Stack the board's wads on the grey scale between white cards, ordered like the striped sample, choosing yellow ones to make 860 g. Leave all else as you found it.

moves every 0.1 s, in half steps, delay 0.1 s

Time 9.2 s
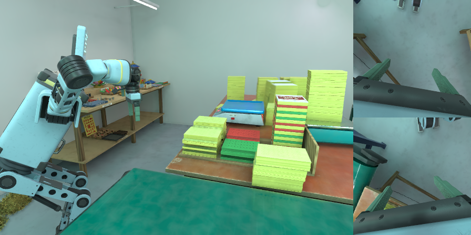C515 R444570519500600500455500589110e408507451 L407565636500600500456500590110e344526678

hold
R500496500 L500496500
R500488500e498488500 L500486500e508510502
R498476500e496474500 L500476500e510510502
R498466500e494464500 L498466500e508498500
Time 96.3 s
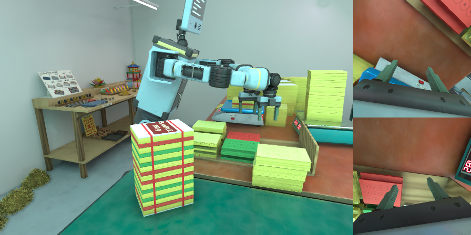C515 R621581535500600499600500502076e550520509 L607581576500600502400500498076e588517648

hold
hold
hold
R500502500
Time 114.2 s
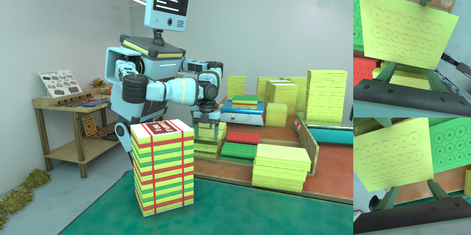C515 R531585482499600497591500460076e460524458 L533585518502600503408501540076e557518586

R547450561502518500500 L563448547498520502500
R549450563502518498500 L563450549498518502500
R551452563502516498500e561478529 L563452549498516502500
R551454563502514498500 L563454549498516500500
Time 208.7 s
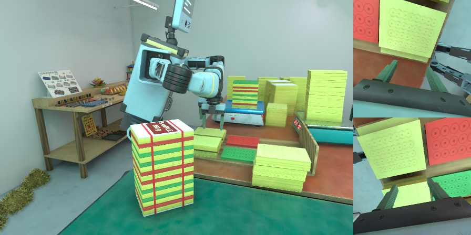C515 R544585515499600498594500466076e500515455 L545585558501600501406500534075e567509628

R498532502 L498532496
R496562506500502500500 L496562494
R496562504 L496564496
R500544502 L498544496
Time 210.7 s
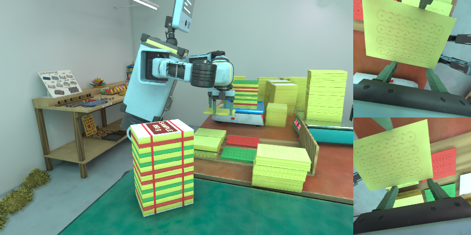C515 R561570536499600497592500462076e526513468 L561570571501600502408500538075e571501643

R553430561502504500500e557464553 L555430551498504502500
R555428561 L555428551498504502500
R553432561502502498500 L555432551498504500500
R555428561502504498500 L557428551
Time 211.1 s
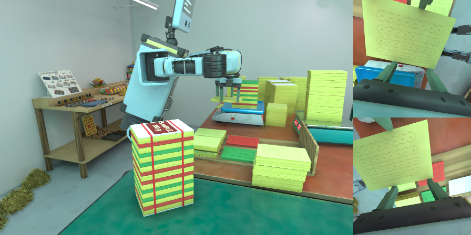C515 R573555548499600497592500460076e538505479 L573556583501600502409500540075e572494657

R553430561 L555430551498504500500
R553432561 L555430551e489470546
R555430561502502498500 L555432551e487470544
R555430561502502498500 L555430551498502500500e487472536
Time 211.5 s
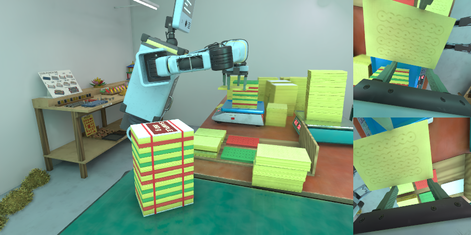C515 R583543559499600497591500458076e547498493 L584543594501600502409500542075e571488669

R551434561 L553434551500504500500
R545440555502502498500e517456570 L547440545
R527464535e507466544 L527464525
R510486514 L508486504
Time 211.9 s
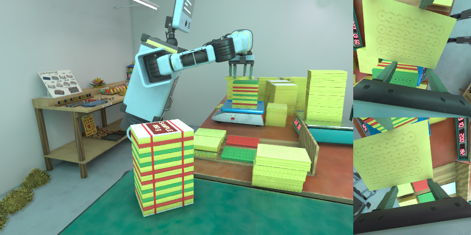C515 R595528571499600497590500457076e553489509 L597528606501600502410500543075e568483676

L500496494
hold
hold
R500496506502500500500
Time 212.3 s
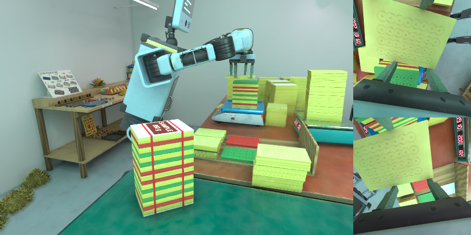C515 R595527571499600497590500457076e553488511 L597528606501600503410500543075e568482676

B503502504
B511507517
B520513531
R508502510 B523515536
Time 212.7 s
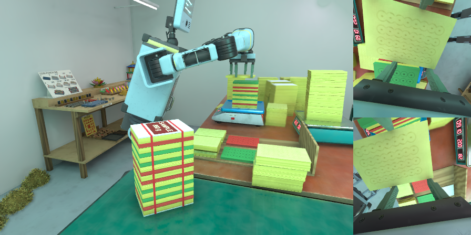C515 R598527576499600498591500460076e557487514 L599527612501600503409500540075e568482679

B518512529
hold
hold
hold
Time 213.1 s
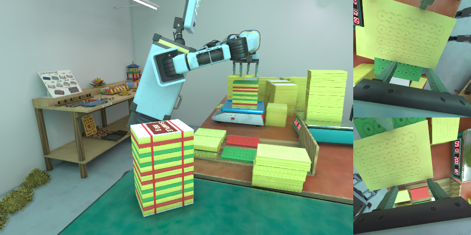C515 R608528590499600497594500466076e572488526 L606528626500600502406499534075e569482691

hold
hold
hold
hold
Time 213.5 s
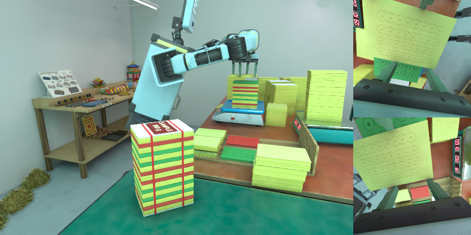C515 R607527589499600497594500466076e570487525 L605528624500600503406500534075e569482690

hold
hold
hold
hold
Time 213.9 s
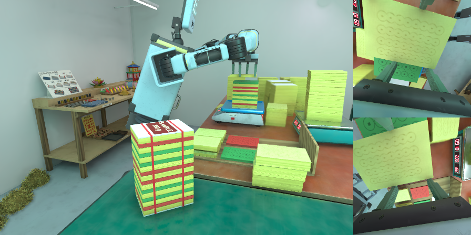C515 R606527589499600497594500466076e571487525 L605527624501600503406500534075e569482690

hold
hold
R517500534 L515500526
R535504567 L535504557
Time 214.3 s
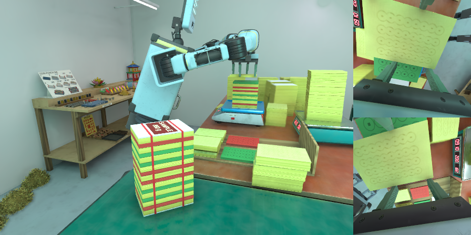C515 R607527589499600497594500466076e571487525 L605527624501600503406500534075e569482690

R544510585 L544512575
R544516583 L544518575
R535528565502498498500 L533528557498498500500
R523536542 L521534534
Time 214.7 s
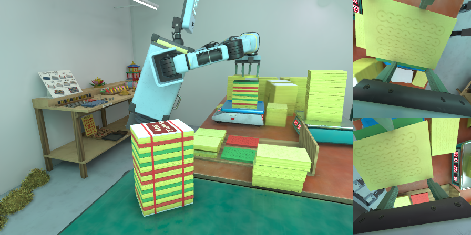C515 R616530605498600497594500466076e572489544 L615531641500600502406500534075e567486698

R512534524 L512534516
R504526510 L504526504
R498516498 L502516504
R494504488 L504504510
